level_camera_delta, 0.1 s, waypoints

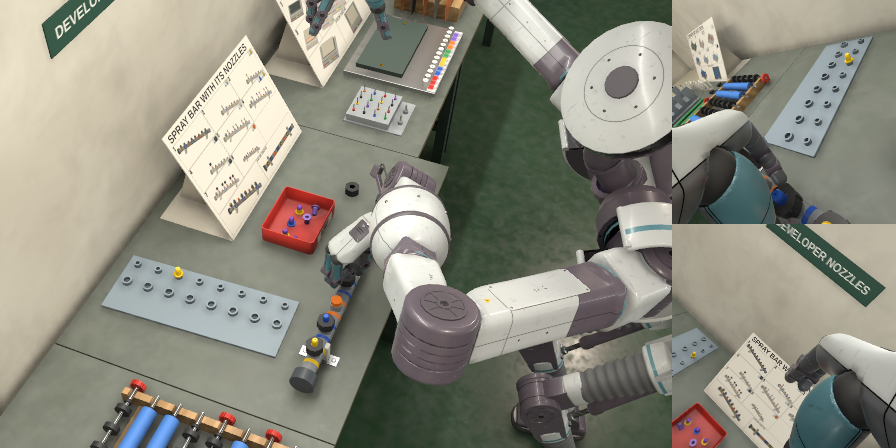R 63 898 1358, 0 100 0, -99 0 10, 119, tips 21 -14 152, 30 130 154, 6 130 155. L 74 1307 1061, -1 100 1, 83 0 56, 24, tips 21 -27 153, 22 -89 154, 8 -55 93. Base. Camera 1398, 3 73 68, 100 -4 0

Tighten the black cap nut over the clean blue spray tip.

R500500499t500500500i500500500 L500501499499500500501t500500500i500500500m501500499 B500500500
